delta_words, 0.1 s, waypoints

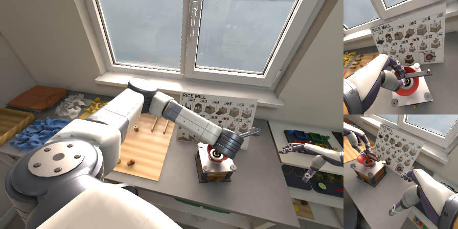R 469 532 278, -43 90 -8, -17 0 99, 96, tips 15 -12 123, 21 106 124, 4 106 125, -13 107 122, -28 104 102. L 214 549 374, 29 96 6, 22 -1 -98, 13, tips 15 -32 124, 24 -58 125, 7 -62 125, -10 -43 56, -22 -42 51. Base. Camera 755, 0 69 72, 100 0 0

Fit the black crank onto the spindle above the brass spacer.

R near 1 tipaway 0t500500500i500500500r500500500l500500500 L down 5 close 13t500489497i499502499m499508497r500500500l501501501 B500500500
